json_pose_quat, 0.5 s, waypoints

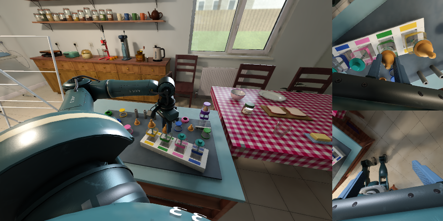R 392 -276 476, 0 0 -100, 0 -100 0, 110. L 354 336 154, 1 0 -100, 16 99 1, 27. Base. Head 46 36. Camera 90 63 533, 56 58 -59, 72 -69 0
{"right": {"position": [0.392, -0.276, 0.476], "rotation": [0.000, -1.000, 0.000, 0.000], "gripper": 0.110}, "left": {"position": [0.354, 0.336, 0.154], "rotation": [0.003, 0.079, 0.997, 0.002], "gripper": 0.027}, "base": [0.000, 0.000, 0.000], "head": [0.805, 0.629]}

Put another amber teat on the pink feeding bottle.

{"right": {"position": [0.393, -0.276, 0.476]}, "left": {"position": [0.354, 0.336, 0.161], "rotation": [0.003, 0.079, 0.997, 0.003], "gripper": 0.037}}
